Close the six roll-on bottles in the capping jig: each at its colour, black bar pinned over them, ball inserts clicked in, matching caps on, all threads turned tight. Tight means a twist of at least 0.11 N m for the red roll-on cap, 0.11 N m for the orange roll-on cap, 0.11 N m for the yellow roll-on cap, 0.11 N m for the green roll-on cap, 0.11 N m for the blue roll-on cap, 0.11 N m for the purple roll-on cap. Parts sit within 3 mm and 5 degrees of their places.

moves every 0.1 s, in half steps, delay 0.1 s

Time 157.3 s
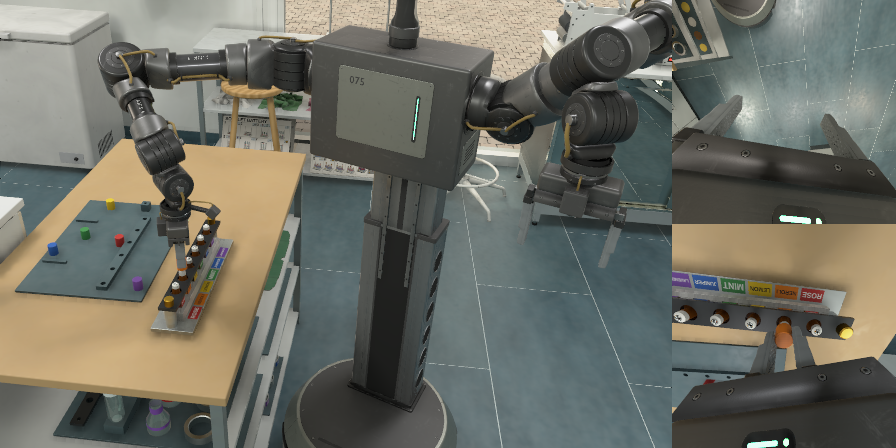C531 R417717555500600500524500403023e385616595 L590630448500600500588500453110e634548493

hold
hold
hold
R500500500
hold
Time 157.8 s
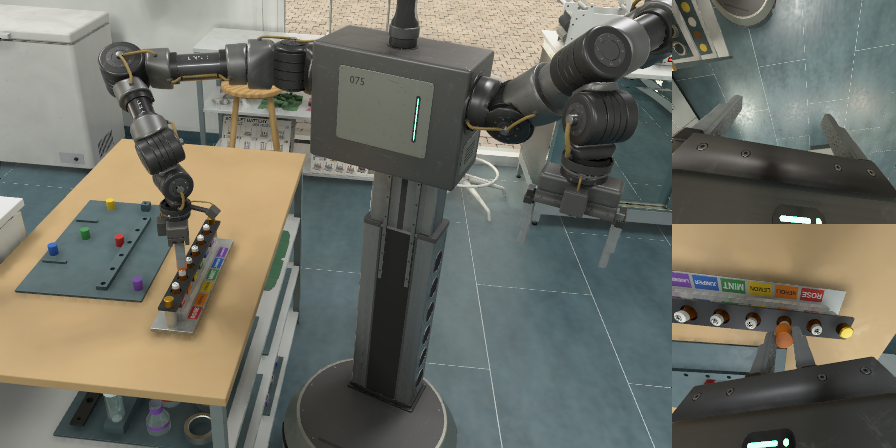C531 R417717555500600500523500403023e385616596 L591630448500600500589500453110e634548493

hold
R500502500
R499506497
R499516497
R500524500
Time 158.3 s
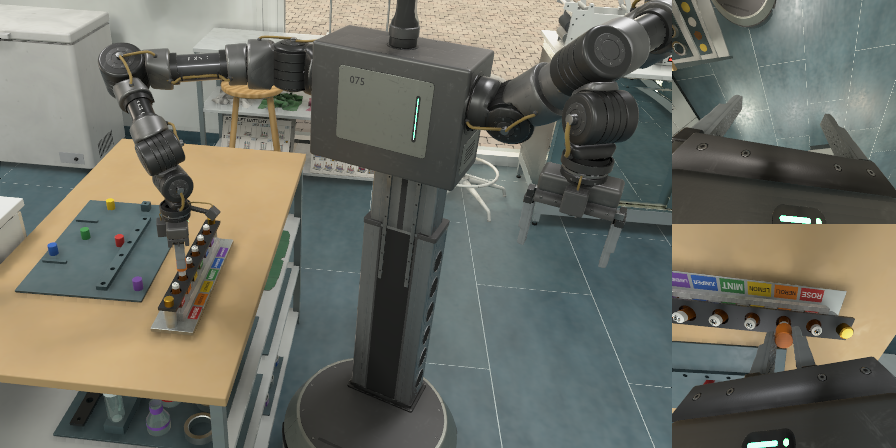C531 R417718554500600500523500403023e385616595 L591630448500600500589500453110e634548493

R501526503
R499520502
R500512500
hold
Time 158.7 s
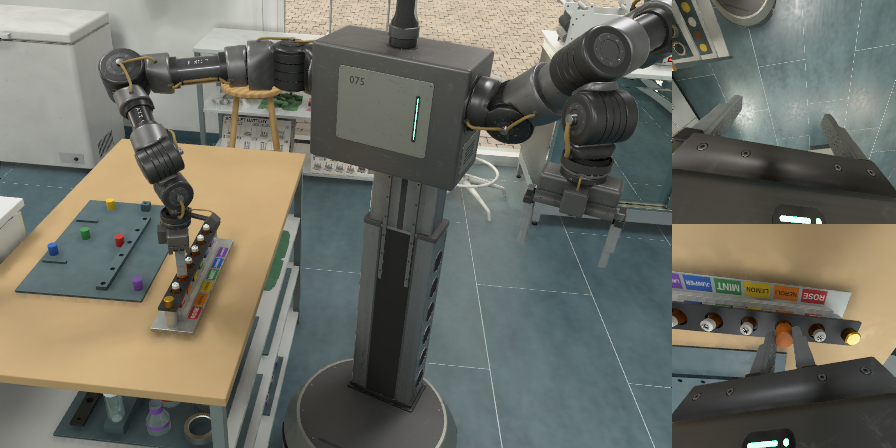C531 R417723555500600500523500403023e386619594 L591630448500600500589500453110e634548493

hold
hold
R500504500498550499500
R500504500498598499500e501502503
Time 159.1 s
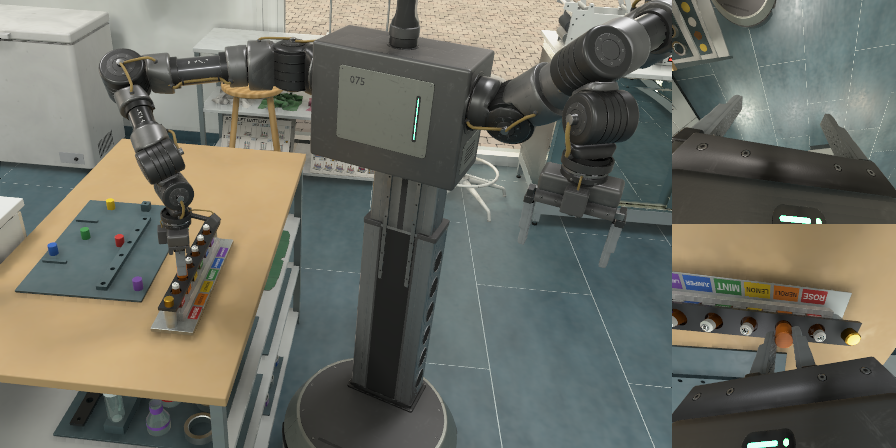C531 R417723555500600500521500402023e386619594 L591630448500600500589500453110e634548493

R500504500500624500500
R498504499500626500500
R498504499500626500500
R498504499500628500500
